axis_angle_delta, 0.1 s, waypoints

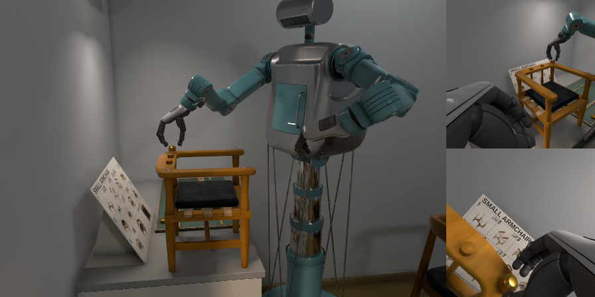R 583 -53 1121, 0 0 -100, 93 -38 0, 34, tips 15 22 124, 24 71 125, 6 71 125. L 404 493 1174, -29 -53 -80, -83 55 -6, 8, tips 15 -35 124, 24 -58 125, 6 -59 125. Base. Camera 996 1182 1387, -44 -87 -22, -89 45 -1

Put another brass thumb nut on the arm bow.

right position: -4.3 -3.0 2.7; rotation: -0.98 -0.08 -0.18 0.9; gripper: 3.5; thumb: -0.1 0.0 0.0; middle: 0.0 0.1 0.0
left position: 0.0 0.0 0.0; rotation: 0.43 0.34 0.84 0.4; gripper: 0.8; thumb: 0.0 0.0 -0.1; index: 0.0 0.0 0.0; middle: 0.0 0.0 -0.1
base: 0.0 0.0 0.0
